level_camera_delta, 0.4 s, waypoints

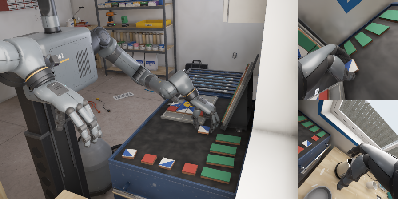R -204 326 545, -1 100 0, 90 1 -45, 96, tips 17 -13 122, 29 106 123, 6 107 125, -18 107 121. L 191 570 917, 2 100 0, -92 2 39, 40, tips 17 -16 124, 26 -72 125, 6 -72 125, -13 -40 62. Base. Camera 597, -3 42 91, 100 7 0

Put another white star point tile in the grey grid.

R500500500500500499500t500500500 L490467544500500500486t501490499i499506499m500505499r500500497 B500500500
